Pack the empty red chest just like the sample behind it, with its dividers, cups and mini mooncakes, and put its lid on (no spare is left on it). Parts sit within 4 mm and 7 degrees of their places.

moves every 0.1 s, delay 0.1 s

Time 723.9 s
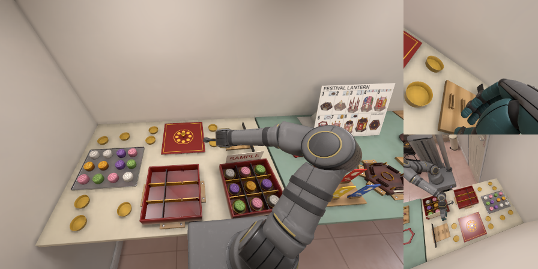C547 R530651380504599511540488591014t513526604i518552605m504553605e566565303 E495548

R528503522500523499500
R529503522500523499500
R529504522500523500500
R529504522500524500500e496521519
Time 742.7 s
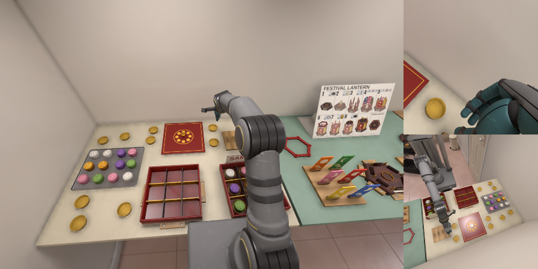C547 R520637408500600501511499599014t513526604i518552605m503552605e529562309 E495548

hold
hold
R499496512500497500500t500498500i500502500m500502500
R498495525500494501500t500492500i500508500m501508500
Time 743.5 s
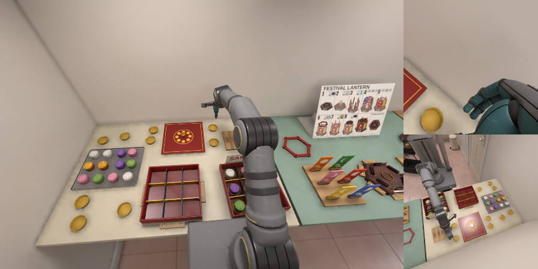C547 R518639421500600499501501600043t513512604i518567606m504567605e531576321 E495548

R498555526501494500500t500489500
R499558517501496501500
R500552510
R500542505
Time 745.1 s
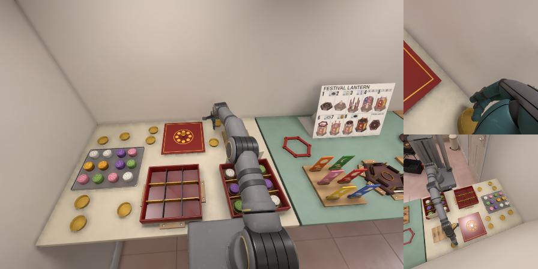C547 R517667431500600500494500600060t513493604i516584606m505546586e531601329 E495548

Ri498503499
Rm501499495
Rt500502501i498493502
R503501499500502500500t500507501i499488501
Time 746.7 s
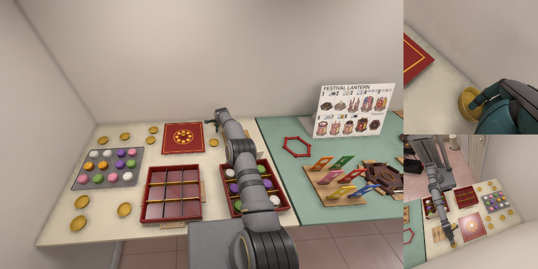C547 R523675430499600500509501600038t513504605i512572606m506537562e531604329 E495548

Ri500506500
Rm500500501
hold
R499499498t500503500i500495500
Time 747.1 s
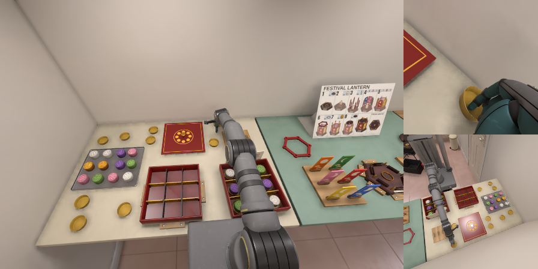C547 R523676430500600500509500600037t513505605i513573606m505537562e531604329 E495548

R497499494t500510500i500491500
R494499490t500505500i500495500
R492499487t500499500i500500499
R492499486500500499500t500501500i500497500
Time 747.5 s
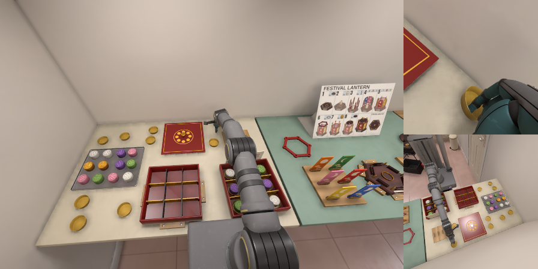C547 R522676428499600500509500600028t513511605i513566606m505537562e529599328 E495548

R492499485t500503500
R491499485t500503499
R491500484i500497500
R491500485t500512498i501488498m500500498
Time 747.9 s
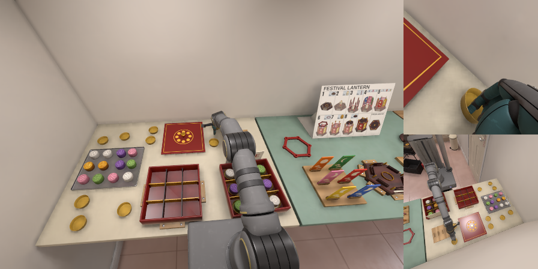C547 R519675423500600500509500600025t513513605i513564606m505537562e527594327 E495548

R493499486t500502500i500501500m499500500
R494499489500500500500i500503500m500500501
Rm500500501
hold
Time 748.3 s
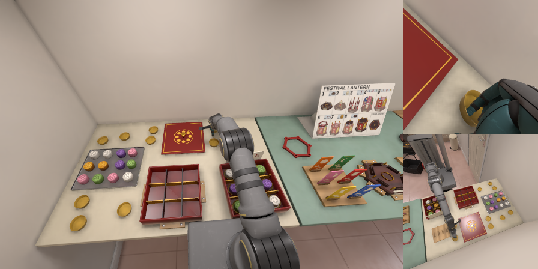C547 R516676419500600500509500600019t513517604i513561605m505536562e524589325 E495548

hold
hold
R501492501t500495500i500505500
R502485503t500490500i500510500
R503480506t500485500i500515500
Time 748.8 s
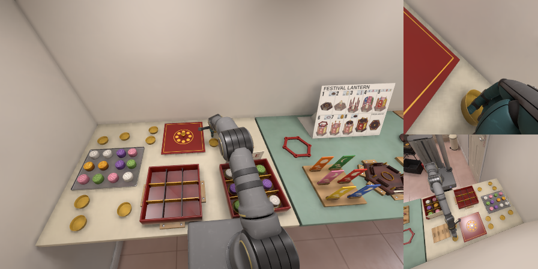C547 R516674418500600500509500600026t513513604i513566605m505537562e524587325 E495548

R505480510500501500500t500487500i500512500
R506484515
R507488519500502500500
R507492521
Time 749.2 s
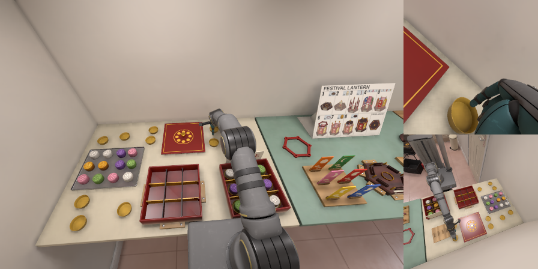C547 R517669421501600500509500600046t512500605i513579605m505537562e525587325 E495548

R507495520500502501500
R505497513
hold
R501499502
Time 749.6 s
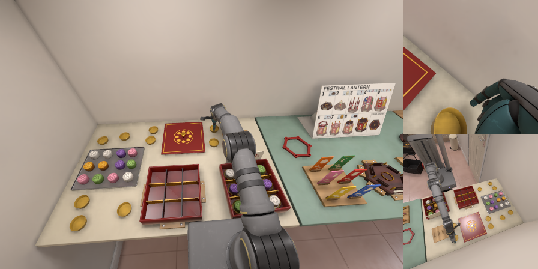C547 R519667428500600499512501599048t513498604i513580605m505537562e527595327 E495548

hold
hold
hold
R500511499
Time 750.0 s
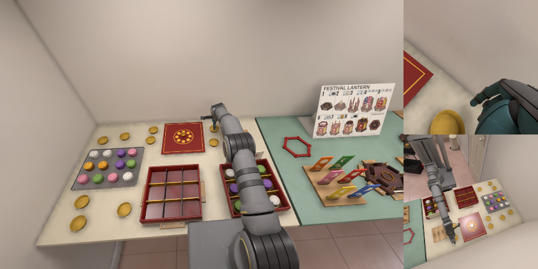C547 R519667428500600500512500599048t513498604i513580605m505537562e528596328 E495548

R500521499501499499500
R500526499
R500521500
R501514500
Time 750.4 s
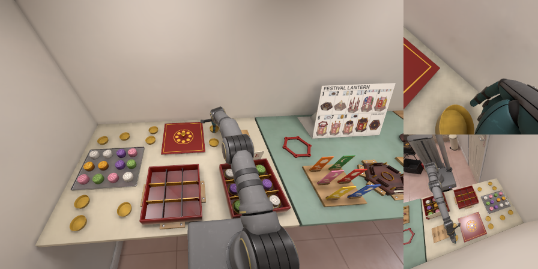C547 R519673428501600500511500599048t513498604i513580605m505537562e527598328 E495548

hold
hold
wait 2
Rt500505500i500495500
hold
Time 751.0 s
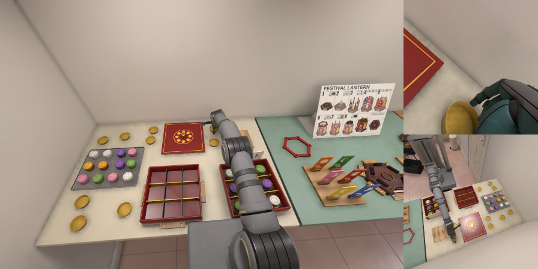C547 R519676428501600501511499599047t513498604i513579605m505537562e527601329 E495548

Rt500505500
Rt500504500i500495500
Rt500504500
hold
Rt501512500i501489500m500500498
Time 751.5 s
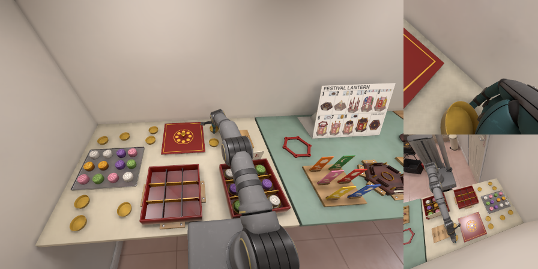C547 R519676428501600501511499599037t513505604i513572605m505537562e527601329 E495548

Rt501520498i501480498m500500497
R500492499t501521498i501479497
R499480497500501500500t501519498i501481497m500500497
R495467489500503500500t501514499i501485499
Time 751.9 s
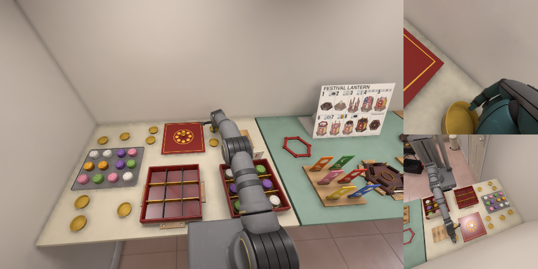C547 R519674428501600501511499599033t512507605i512570605m505537560e527599328 E495548

R490460476500505500500t501511499i501490499m500500497
R485461463500508500500t500508500i501493500
R482467452500510500500t500506500i501494500m500500497
R480475446500512500500t500504500i501496500
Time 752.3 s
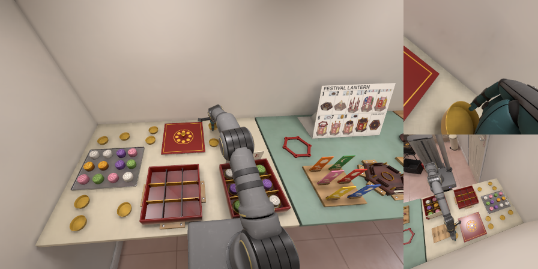C547 R516664422500600501516499599034t513507605i512571605m505537557e523585324 E495548

R479480443499513500500m500500499
R478485442499513500500t500505500i500494500m500500501
R478488441499513500500t500507500i500492500m500501500
R477491441500513500500t500508500
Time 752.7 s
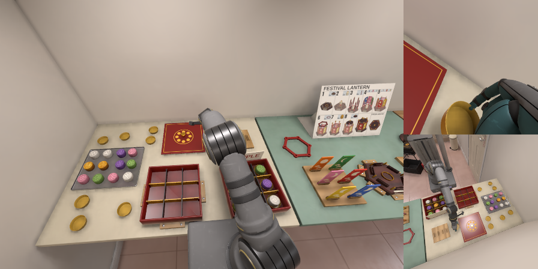C547 R509656403500600501529499596035t512507605i513571606m505537555e511569310 E495548

R477494440500513500500t501508500m500501498
R476496440500513499500i501492499
R476498440499513499500t501509499i501491499e481488456
R476500441499513499500m500500499e485491458
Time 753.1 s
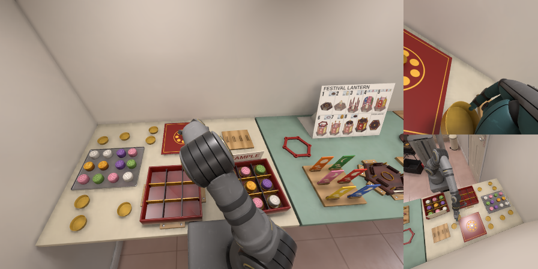C547 R500654383500600502543498590035t513507605i513571606m505538554e501562294 E495548

R477503441500513500500t500508500i500493500e488493460
R477506442500513499500t500506500i500495500
R477509443500513499500t500504500i500496500m500499502
R480513449500511499500t500503500i500497500m500499503
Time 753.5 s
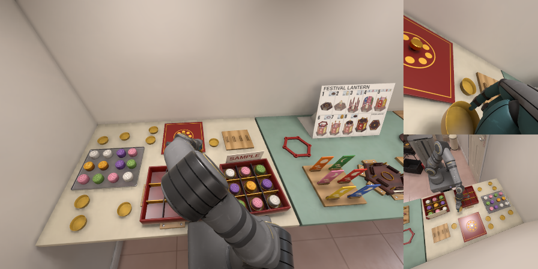C547 R492654363500600502556498583035t513507604i513571605m505538553e496559279 E495548

R484518460500509500500t500502500i500498500m500499504
R490517474499506500500m500500503
R495511487i500497500m500500503
Rt500504500i500496500
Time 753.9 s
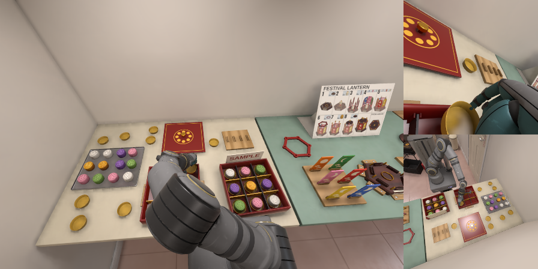C547 R486660348501600502566498575036t512506604i513571605m505537557e492561271 E495548

Rt500505500i500495500m500500501
Rm500500499
R501500501500500500500
R501501501
R502509501i501496500
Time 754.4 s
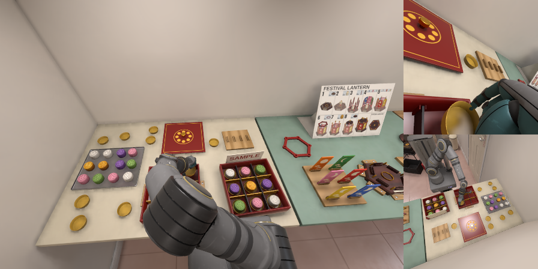C547 R485661347501600501566498575035t512506604i512571605m505537558e491561271 E495548

R502519501t501504500
R502527501
R501529501
R502526501
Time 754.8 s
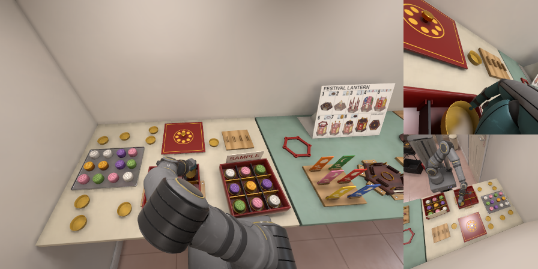C547 R486667347501600501566498575035t513506604i513571605m505537558e488564272 E495548

R501521500
R501513500
hold
hold
